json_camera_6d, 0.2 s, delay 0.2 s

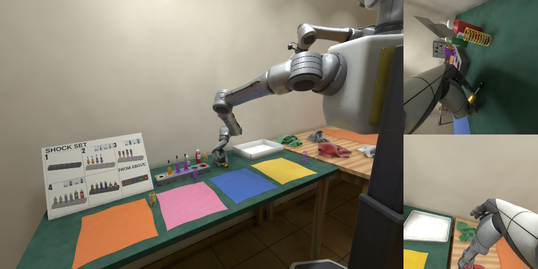R 529 -330 1082, 6 97 25, -6 -25 97, 104, tips 9 -10 133, 25 112 135, 7 113 135, -11 113 131. L 130 182 1123, 33 88 -35, 89 -16 42, 18, tips 15 -26 134, 16 -75 135, 7 -47 80, -11 -43 71. Base. Camera 482, -6 -97 -25
{"right": {"position": [0.529, -0.330, 1.082], "rotation": [-0.997, 0.071, -0.042, -0.058, -0.247, 0.967], "gripper": 0.104, "thumb": [0.009, -0.010, 0.133], "index": [0.025, 0.112, 0.135], "middle": [0.007, 0.113, 0.135], "ring": [-0.011, 0.113, 0.131]}, "left": {"position": [0.130, 0.182, 1.123], "rotation": [-0.314, 0.451, 0.836, 0.892, -0.161, 0.422], "gripper": 0.018, "thumb": [0.015, -0.026, 0.134], "index": [0.016, -0.075, 0.135], "middle": [0.007, -0.047, 0.080], "ring": [-0.011, -0.043, 0.071]}, "base": [0.000, 0.000, 0.000]}

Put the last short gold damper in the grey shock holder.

{"right": {"position": [0.529, -0.330, 1.082], "rotation": [-0.997, 0.071, -0.042, -0.059, -0.248, 0.967], "gripper": 0.104, "thumb": [0.009, -0.010, 0.133], "index": [0.025, 0.112, 0.135], "middle": [0.007, 0.113, 0.135], "ring": [-0.011, 0.113, 0.131]}, "left": {"position": [0.130, 0.182, 1.123], "rotation": [-0.314, 0.450, 0.836, 0.892, -0.162, 0.422], "gripper": 0.012, "thumb": [0.015, -0.030, 0.134], "index": [0.016, -0.070, 0.135], "middle": [0.007, -0.047, 0.079], "ring": [-0.011, -0.043, 0.071]}, "base": [0.000, 0.000, 0.000]}
